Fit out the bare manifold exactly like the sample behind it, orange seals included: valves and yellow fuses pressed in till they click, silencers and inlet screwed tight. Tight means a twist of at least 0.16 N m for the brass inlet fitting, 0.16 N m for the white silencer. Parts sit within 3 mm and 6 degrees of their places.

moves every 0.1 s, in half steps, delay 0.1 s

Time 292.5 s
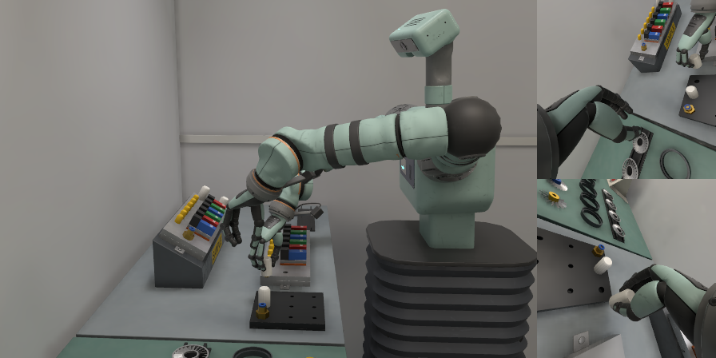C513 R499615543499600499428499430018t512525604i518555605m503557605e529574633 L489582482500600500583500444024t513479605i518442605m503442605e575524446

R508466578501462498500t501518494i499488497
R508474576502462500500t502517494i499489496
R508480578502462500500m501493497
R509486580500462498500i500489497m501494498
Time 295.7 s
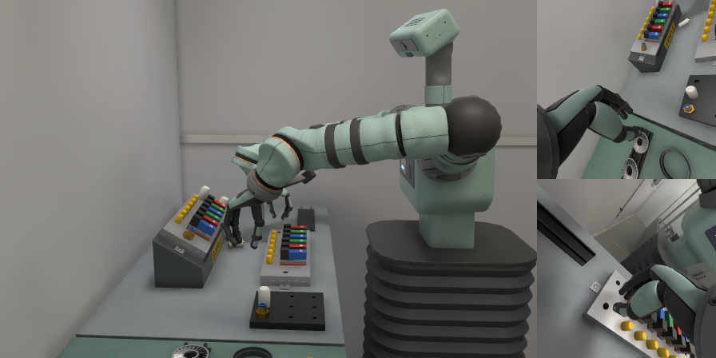C513 R507617636500600500599500485015t513525604i518553606m504553605e541563679 L489582482500600500583500444024t513479605i518442605m503442605e575524446

R500498500t500498500i500501500m500501500
R493500497496508501500
R486502495492516502500t500498500i500502500m500502500
R477504491489524505500t500497500i500503500m500503500
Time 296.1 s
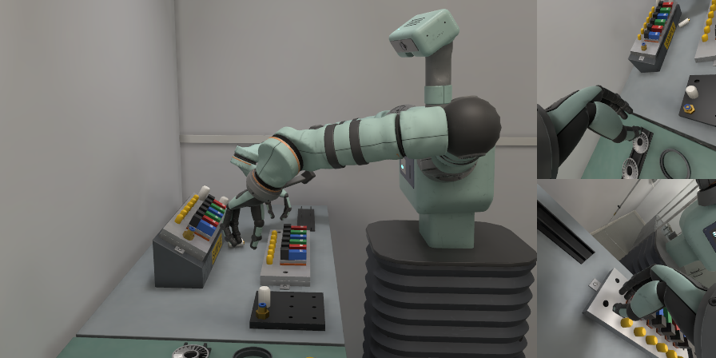C513 R505617635500600498598500481018t513524604i518554606m504554605e541564678 L489582482500600500583500444024t513479605i518442605m503442605e575524446

R470506487485530508500t500498500
R468506485483534508500t500496500i500504500m500504500
R466506486483534508500t500498500i500502500m500502500
R468508485484534510500t500496500i500504500m500504500
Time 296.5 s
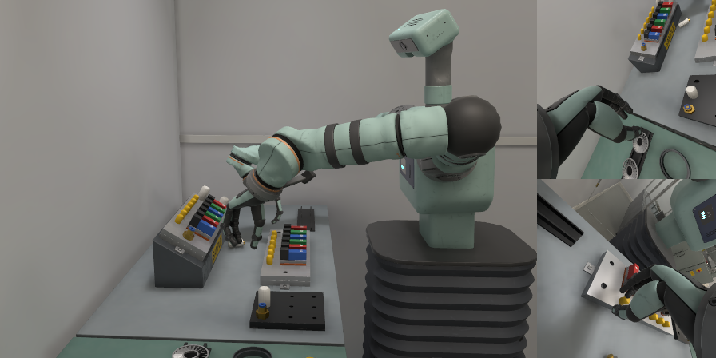C513 R498619632494599488591501459025t513521604i518558606m504558605e542568678 L489582482500600500583500444024t513479605i518442605m503442605e575524446

R468508485486534511500t500498500i500502500m500502500
R467506483487534513500t500495500i500505500m500505500
R467506483487536513500t500498500i500501500m500501500
R467506483487536513500t500495500i500505500m500505500
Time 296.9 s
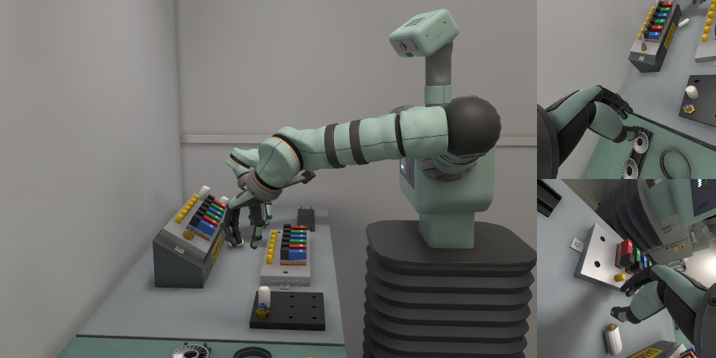C513 R489621627481596481575502434033t512517604i518562606m504562605e544575677 L489582482500600500583500444024t513479605i518442605m503442605e575524446

R467508483487534515500t500498500i500501500m500501500
R469508483490534517500t500495500i500505500m500505500
R469506483490534517500t500498500i500501500m500501500
R469506483492534516500t500494501i500505500m500505500
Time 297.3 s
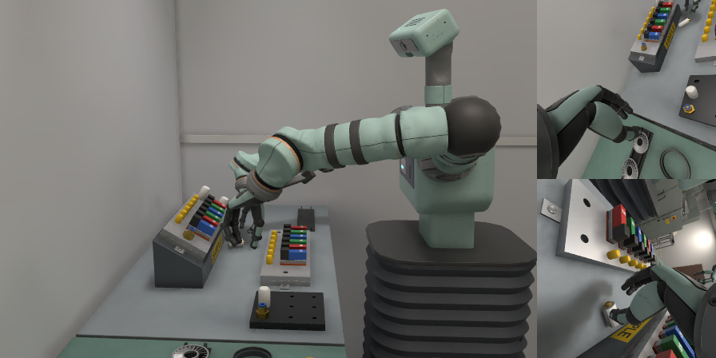C513 R482623624467592480558503419039t512513604i518565606m504565605e547580677 L489582482500600500583500444024t513479605i518442605m503442605e575524446

R471506482494532516500t500499501i500501500m500501500
R478504485495524514500t500496500i500504500m500504500
R486502491496516511500
R493498497497510507500
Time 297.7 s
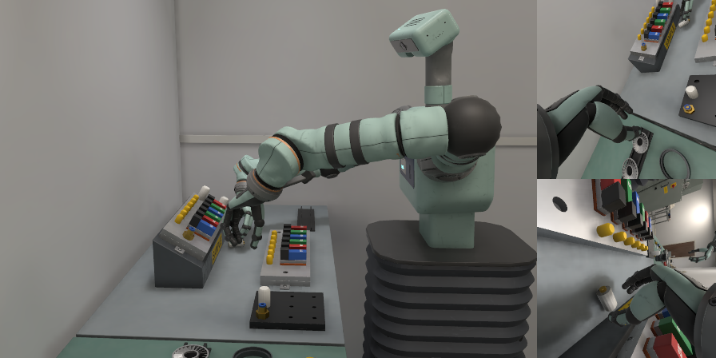C513 R475625620454587484539504408048t512509605i518569606m504569605e550585677 L489582482500600500583500444024t513479605i518442605m503442605e575524446

hold
hold
hold
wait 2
R504508499t501505500i500496500m500495500
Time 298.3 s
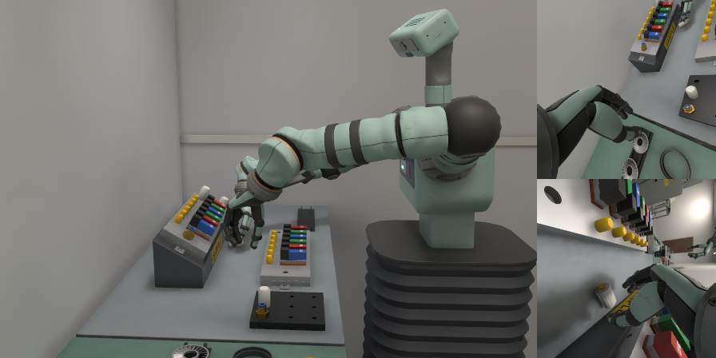C513 R475625620452587484537504407050t512508604i518570606m504570605e551586677 L489582482500600500583500444024t513479605i518442605m503442605e575524446

R506520499498498500500t501506500
R504526499i500496500m500495500
R502526501m500499500
R502522501t500510499i500494499m500497499
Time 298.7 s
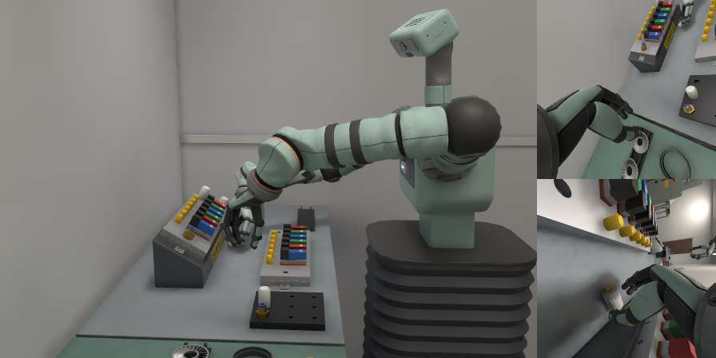C513 R475630620453586483538503407040t513513605i518566606m504565605e551588676 L489582482500600500583500444024t513479605i518442605m503442605e575524446

R504516501t500504500m500495500
R504508501t500507500i500490500m500489500
Rt500503500i500496500m500493500
Rt500503500i500496500m500495500
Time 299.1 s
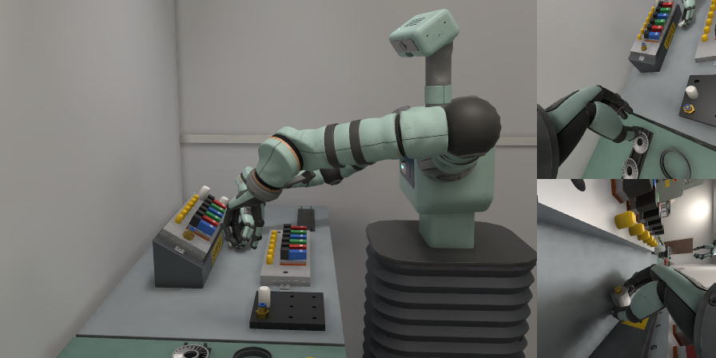C513 R475633620453586483538503407024t513520604i518557605m504557605e552590675 L489582482500600500583500444024t513479605i518442605m503442605e575524446

Rt500499500i500498500m500499500
Rt500508498i500494499m500497499
Rt501516496i500489497m500494498
Rt502521493i499487495m500493497
